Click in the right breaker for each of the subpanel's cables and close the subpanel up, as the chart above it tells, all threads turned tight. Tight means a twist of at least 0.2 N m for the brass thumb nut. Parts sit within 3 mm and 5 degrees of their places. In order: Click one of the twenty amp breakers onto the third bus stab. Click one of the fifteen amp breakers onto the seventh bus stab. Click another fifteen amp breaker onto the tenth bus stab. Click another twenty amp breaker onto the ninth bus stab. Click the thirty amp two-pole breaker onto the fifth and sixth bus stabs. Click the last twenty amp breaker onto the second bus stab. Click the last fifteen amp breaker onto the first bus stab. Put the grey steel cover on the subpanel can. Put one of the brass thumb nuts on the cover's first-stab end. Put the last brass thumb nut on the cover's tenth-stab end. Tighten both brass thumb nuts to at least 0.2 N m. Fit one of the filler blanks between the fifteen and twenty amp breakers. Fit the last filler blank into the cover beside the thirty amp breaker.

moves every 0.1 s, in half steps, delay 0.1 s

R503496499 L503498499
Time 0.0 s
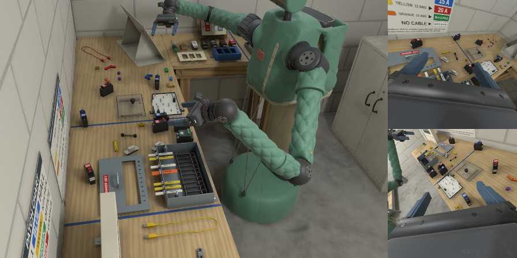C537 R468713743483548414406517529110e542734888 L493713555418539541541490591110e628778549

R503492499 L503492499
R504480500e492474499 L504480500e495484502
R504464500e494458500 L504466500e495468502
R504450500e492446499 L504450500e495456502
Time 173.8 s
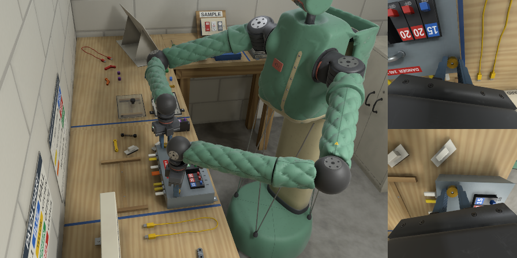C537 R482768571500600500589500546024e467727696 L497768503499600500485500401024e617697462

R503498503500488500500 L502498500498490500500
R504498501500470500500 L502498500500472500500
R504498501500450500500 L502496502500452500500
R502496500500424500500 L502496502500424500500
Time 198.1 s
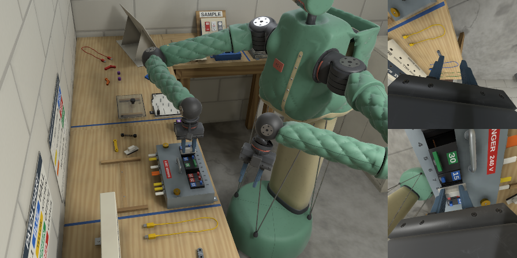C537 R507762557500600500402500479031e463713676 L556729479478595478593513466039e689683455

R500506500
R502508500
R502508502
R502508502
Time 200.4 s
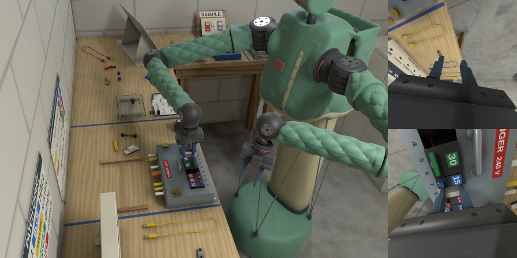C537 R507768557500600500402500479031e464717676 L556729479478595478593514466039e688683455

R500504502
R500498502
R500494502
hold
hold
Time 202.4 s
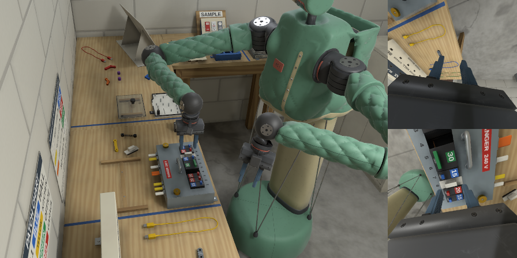C537 R506755559497600496402496480047e462711679 L555729479479595478593514467039e688683454

R462424569480500518500 L438506558505486505500
R457440585482500518500 L425510569507484508500
R454456594488500516500 L418510576508482508500
R455470601495500511500e512472613 L415512577510482510500e387520500
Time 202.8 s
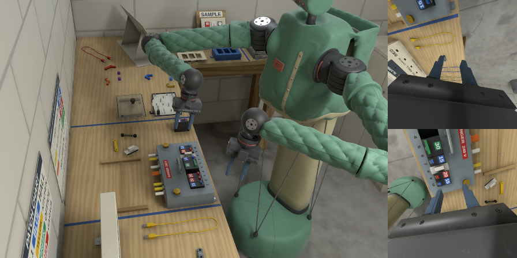C537 R498739572484597482404481482047e461703698 L544731490477595480596518476039e672686453

R455478603501500506500 L416512575510482510500
R454484606505502505500 L415510575510482510500
R453486610505502503500 L413510579512480509503
R455490609505500503500 L415510579512482509500
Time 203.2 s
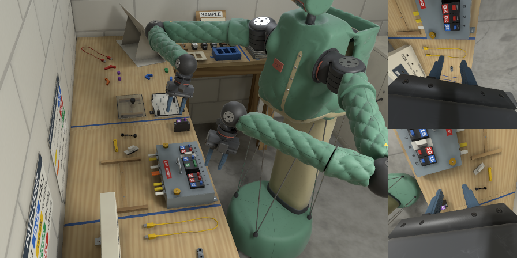C537 R489735593478596481405475482047e464697723 L526734505474595483596525491039e650690453

R453490608507500504500 L415512579510482508505
R453488608507502504500e544474604 L413512579510482508500e387524530
R454488606508502502500e548472599 L416510575510480508504
R456488605507502504500e551474593 L416510573510480508500
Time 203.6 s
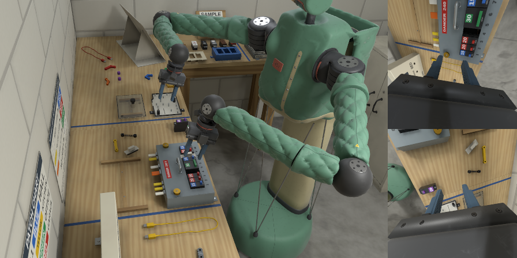C537 R477733618476596485405473482047e476690753 L505737523470595488595531508049e623696460

R456488605507502504500e555478592 L418512574511482507504
R456488607509502504500 L416512573511482507500
R456488607509500504500 L416510573511482507500
R457488603509500504500 L418512574511482507500
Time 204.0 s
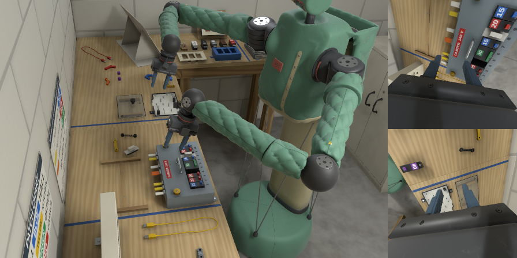C537 R468731638474596490406472481047e486686769 L489739537468594490592533522054e607699466

R456486603507502504500 L418510574513482507503
R460488596506502501500 L420510572511482507500
R464490586 L417514576511480505500
R476492562 L420518574512480501500
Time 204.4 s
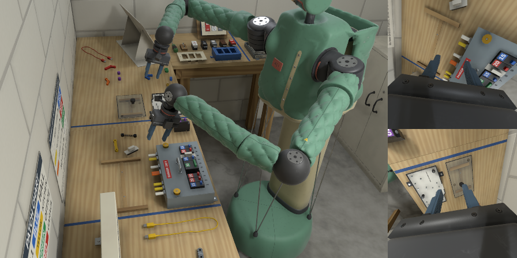C537 R458729661472596496406472480047e504680788 L469743555465594494586534538057e584706481

R485494538 L423524569512482494500
R494494517 L430532566511482486500
L439538560509482477500
L451548553508482471500
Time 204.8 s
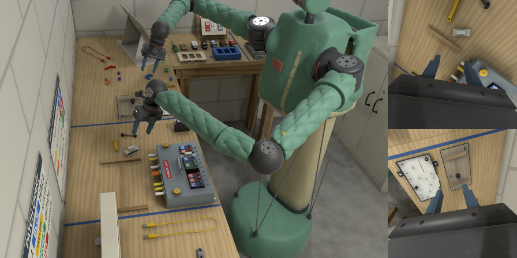C537 R455729669472596496406472480047e508679791 L454748568471596497582527551057e571709493

R504496499 L461558547507484469500
L472566533504484472500
L482564525503486478500
L491550512501488486500
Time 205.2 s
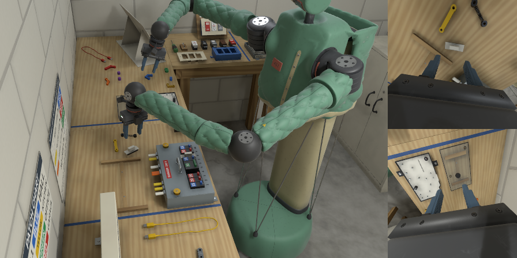C537 R454729669472596496406472480047e508679791 L445760577493600499578506562057e557712510

L499534506500492492500
L502518500
hold
hold
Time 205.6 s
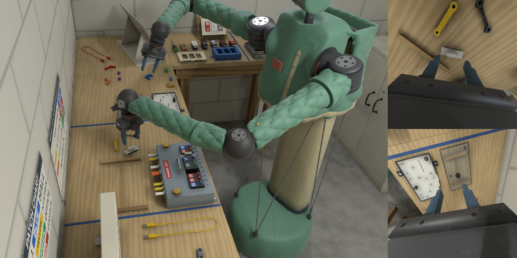C537 R455729669472596496406472480047e507679791 L444769579500600500575500566057e554715516

hold
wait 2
R505496497 L505496497
R505496495
hold
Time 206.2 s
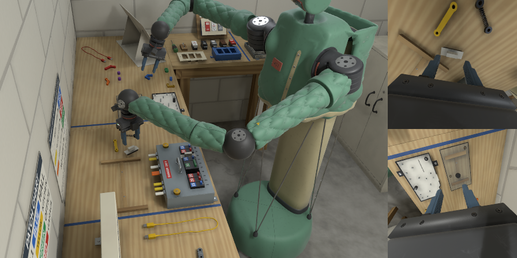C537 R455729668472596496406472480047e507679791 L444769579500600500575500566057e554715516

hold
hold
L502504500
L502514500500500500497
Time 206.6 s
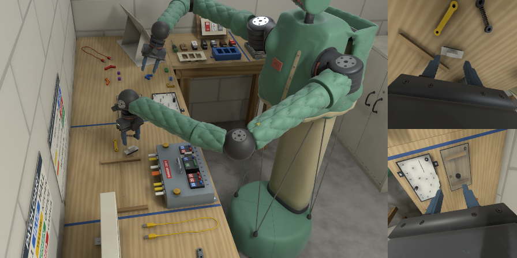C537 R455729668472596496406472480047e507679791 L444769579500600500575500566057e554715516

L500528500
L500536500500498500496
L502536500
L502532500
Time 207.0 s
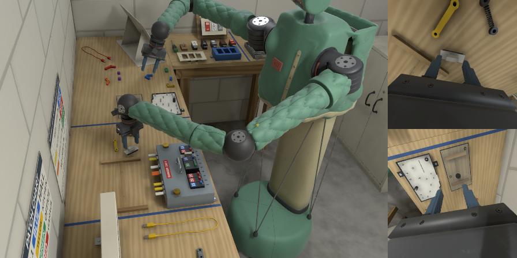C537 R455729668472596496406472480047e507679791 L443777579500600500574500567050e554718518

L502526500
L504518501
hold
L502498498502500502497
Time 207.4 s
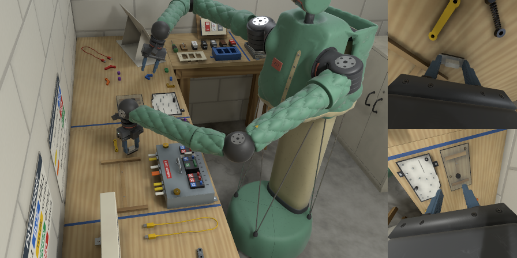C537 R455729668472596496406472480047e507679791 L443781579500600500574500567050e555720518

hold
L502496498500500500500
L504496501500500500476
hold
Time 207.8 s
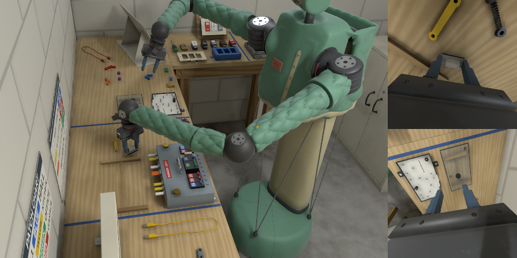C537 R455729668472596496406472480047e507679791 L443781579500600500574500567031e555721518

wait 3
L502498498500500500490
hold
hold
L502488500
L504476501500502500500
L506452499499504504500
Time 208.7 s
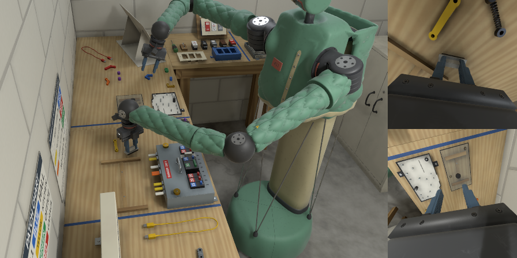C537 R455729668472596496406472480047e507679791 L443780579500600500574500567031e555720518

L509432496498506510500e500482490
L518414494498508518500
L528408492499512524500
L544412487498512528500
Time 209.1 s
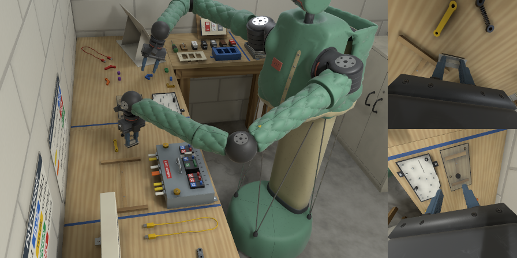C537 R455729668472596496406472480047e507679791 L445766579491600499577508563031e559714509

L559424482495512530500
L575442478494514527500
L587454476495514521500
L600468473495514513500
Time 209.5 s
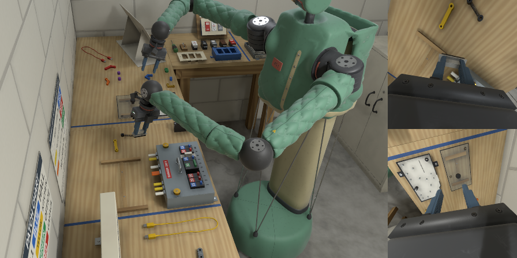C537 R455729668472596496406472480047e507679791 L456753576472596498579524556031e569711497

L605480472495514505500
L611490469492514498500
L612496468493514494500
L613498462493514492500
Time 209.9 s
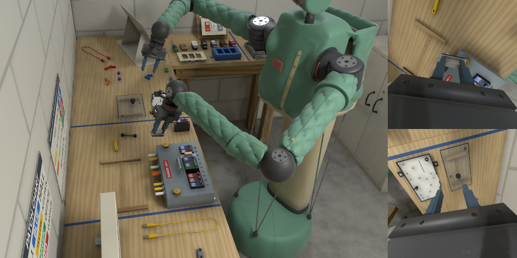C537 R455729668472596496406472480047e507679791 L479748569466594496583532545031e588709480

L610500455494512490500
L602500445495512487500
L592500435496514483500
L575502420497514475500
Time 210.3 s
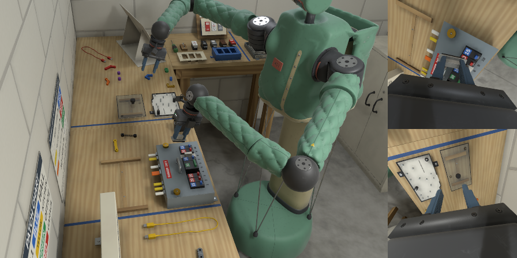C537 R455729668472596496406472480047e507679791 L499749561471596495588529537031e600708471

L557506408501514469500
L535518405503514468500
L522532411504514472500
L513546431502512480500
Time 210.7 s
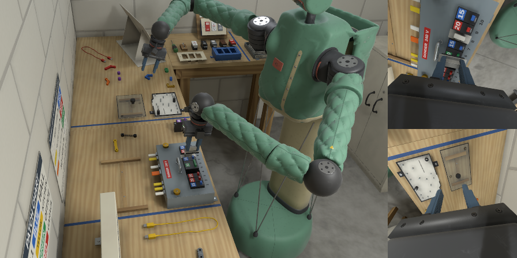C537 R455729668472596496406472480047e507679791 L511751541492600498596509526031e616704463

L508548455503508488500
L505540477502504492500
L504526491501502496500
L502510498
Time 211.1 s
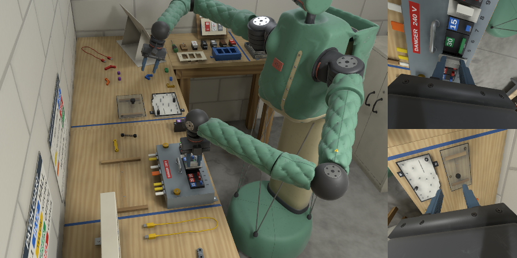C537 R455729668472596496406472480047e508679791 L512761532500600500598500521031e618707463

hold
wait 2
L502498498
L502502498500500502500
L502506500
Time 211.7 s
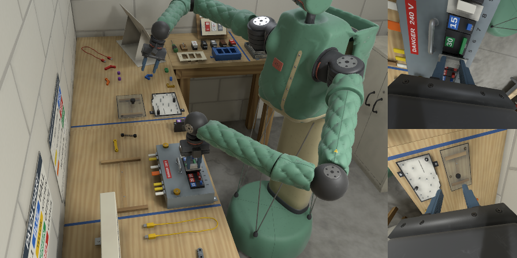C537 R455729668472596496406472480047e507679791 L512762532500600500598500521031e618707463

L502508500
L502508500
L502510498
L504510499
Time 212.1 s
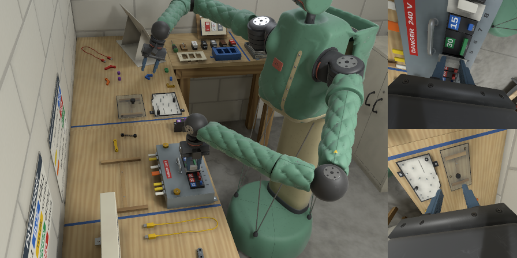C537 R455729668472596496406472480047e507679791 L512764532500600500598500521031e618708463

L504508499
L502508500
L502508500
L502506500
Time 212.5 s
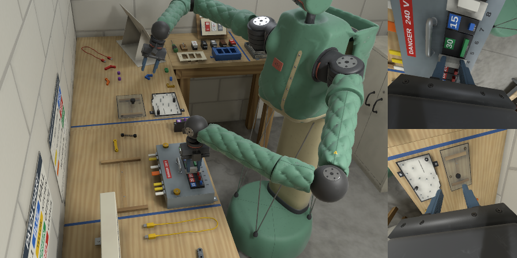C537 R455729668472596496406472480047e507679791 L512766532500600500598500521031e619710464

hold
hold
hold
L502500498
L502506498
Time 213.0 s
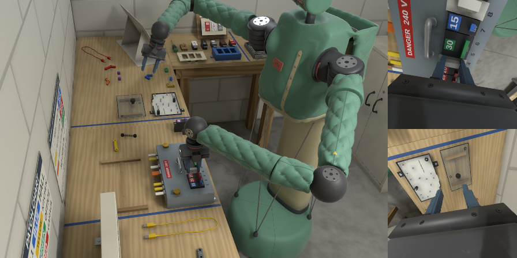C537 R455729668472596496406472480047e507679791 L512767532500600500598500521031e619710464

L502510498
L502512498
L502516498
L502520498
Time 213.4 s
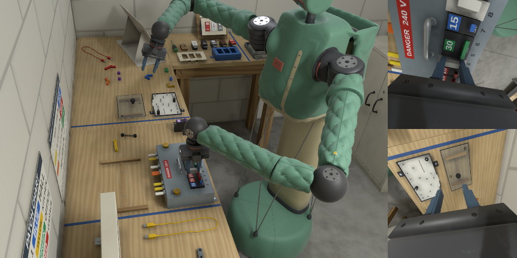C537 R455729668472596496406472480047e507679791 L512768533499600500598501521031e619710464

hold
hold
L502522498
L503526497
L503526497
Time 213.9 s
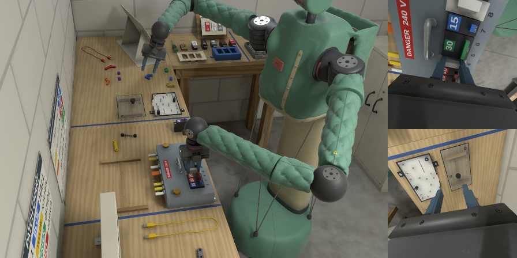C537 R455729668472596496406472480047e507679791 L512768533500600500598500521031e618710464

L503528497
hold
hold
L503518497
L503508497
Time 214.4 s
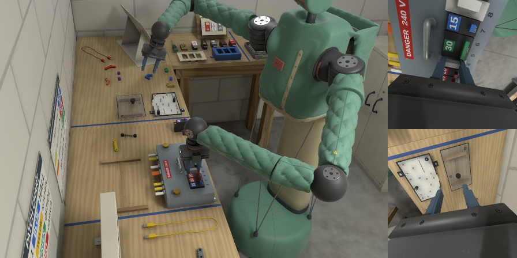C537 R455729668472596496406472480047e507679791 L512768533500600500598500521031e618711464

L503500497
L503494497
hold
hold
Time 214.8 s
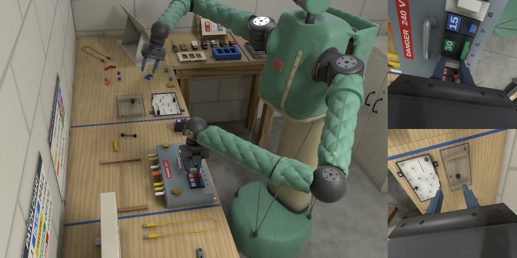C537 R455729668472596496406472480047e507679791 L512768533500600500598500521031e619710464

L503496497500500502516
hold
L502498498
L502498500
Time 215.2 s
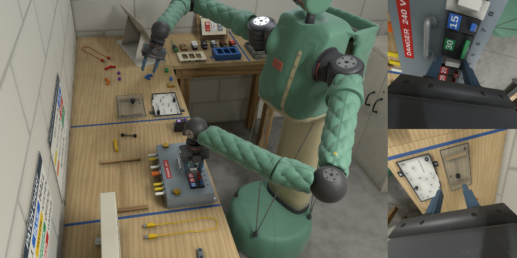C537 R455729668472596496406472480047e507679791 L512768532499600500598500521047e619710464

hold
hold
L502490500
L502480498
L505460497497500503500
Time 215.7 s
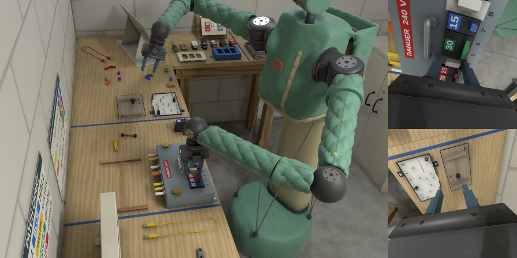C537 R455729668472596496406472480047e507679791 L512767532499600500598501521047e619710464

L510442494496500507507
L515428489493500513500
L523424479492500519534
L538422469489500520500
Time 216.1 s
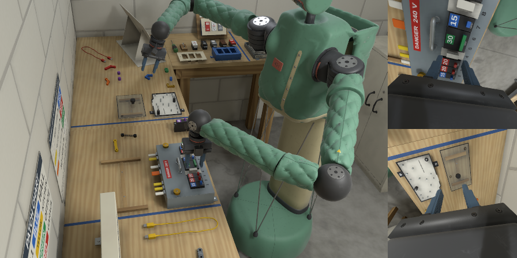C537 R455729668472596496406472480047e507679791 L513757531495600497598506521051e621705462

R504496499 L550426462489500520533
L559432456490500516500
L564438453493500513508
L561444454494500509500
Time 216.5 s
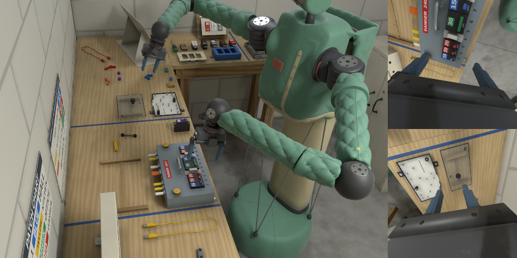C537 R455729668472596496406472480047e507679791 L522742524481598490596521520106e636698456

L556448459494500509500
L541464470495500505500
L527476479497500503500
L514488491
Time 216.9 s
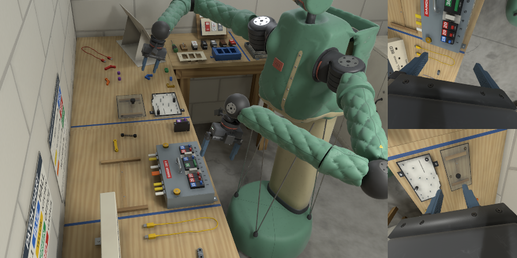C537 R455729668472596496406472480047e508679791 L534732515475596486594528519110e652693453

hold
hold
hold
hold
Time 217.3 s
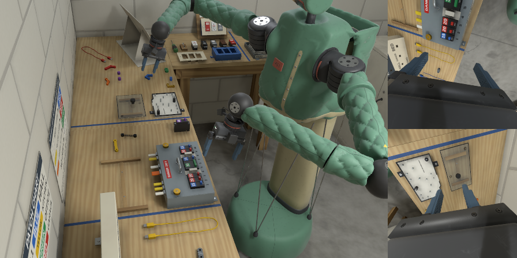C537 R455729668472596496406472480047e507679791 L534731514474596486594528519110e653692453

hold
hold
hold
hold
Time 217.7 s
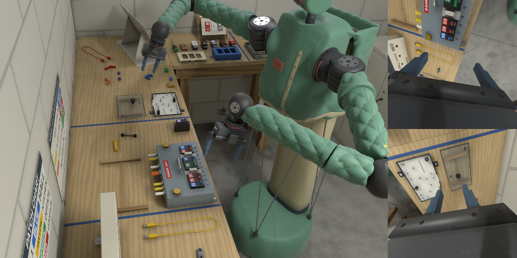C537 R455729668472596496406472480047e507679791 L535731514474596486594528519110e653692453

hold
hold
hold
hold
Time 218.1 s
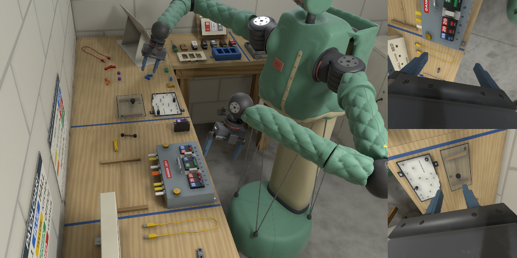C537 R455729668472596496406472480047e507679791 L535731514474596486594528519110e653692453

done
